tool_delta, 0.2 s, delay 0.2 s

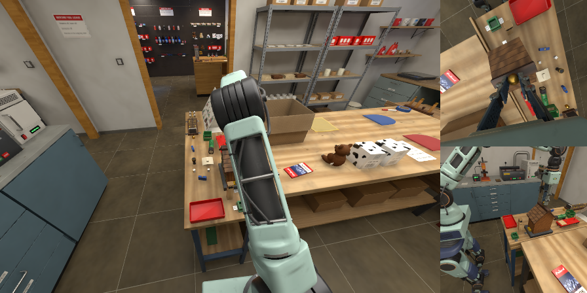R 71 459 630, 0 100 0, -100 0 -1, 26. Base. Camera 738, 0 62 78, 100 0 0

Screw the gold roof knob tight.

R501502492500500500521 B500500500
